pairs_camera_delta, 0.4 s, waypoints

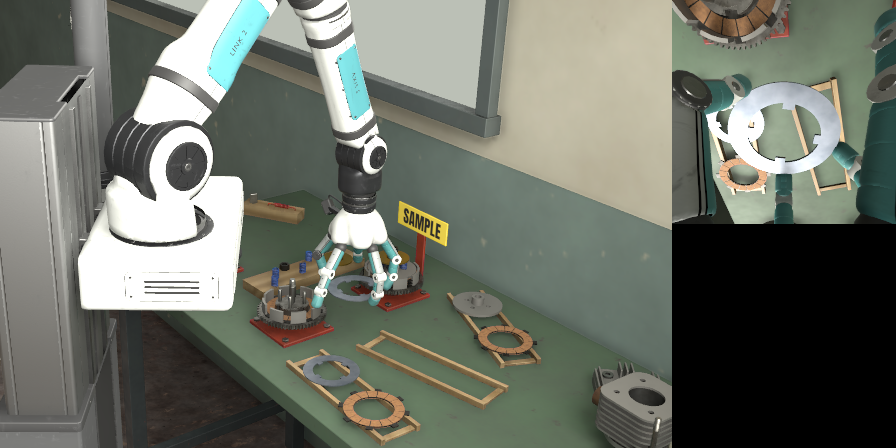R 35 110 1709, -3 92 39, 93 17 -32, 97, tips 0 -56 147, 101 -33 139, 33 46 146, -33 45 147, -101 -33 138. Base. Camera 904, 4 -92 -39

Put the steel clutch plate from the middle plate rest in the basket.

position x=-97 y=-25 z=+59 rotation rx=+0.5 ry=-9.7 rz=-3.8 grip=-15 thumb thumb_x=+0 thumb_y=+4 thumb_z=+0 index index_x=+0 index_y=+0 index_z=+0 middle middle_x=-2 middle_y=-3 middle_z=-1 ring ring_x=+2 ring_y=-3 ring_z=+0 little little_x=+0 little_y=+0 little_z=+0 | base forward=+0 left=+0 turn_left=+0.0
